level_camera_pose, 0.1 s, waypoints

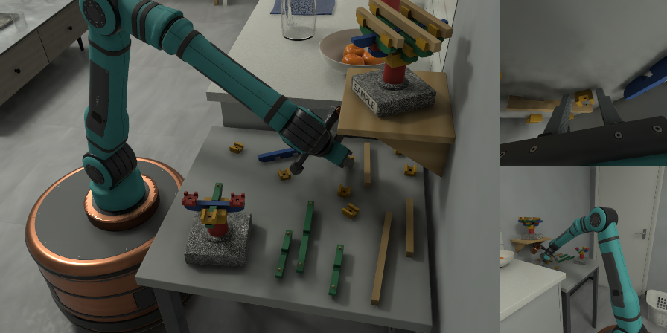R 187 786 959, 50 75 43, -65 0 76, 40. Base. Camera 805, -4 64 77, 100 7 0
R547697490550575543435500576040 B500500500

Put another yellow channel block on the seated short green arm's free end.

R549697492550575543435500576040
